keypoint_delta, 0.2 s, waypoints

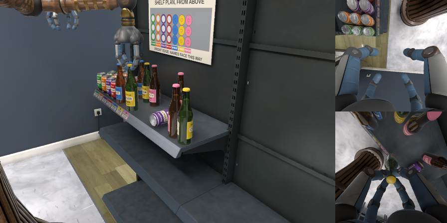R -175 247 1163, 0 100 -1, 65 -1 -76, 19, tips 0 -19 179, 19 0 179, 0 20 178, -20 0 179. L -612 99 1544, 0 100 0, -7 0 -100, 100, tips 0 60 179, 60 0 179, 0 -60 179, -59 0 179. Base. Camera 502, 0 38 92, 100 -1 0

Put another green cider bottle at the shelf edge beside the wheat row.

R471498591512499493487499512t500529480i460500470m500461470r540500470 L499500500500500496500500505t500499500i500500500m500500500r500500500 B500500501
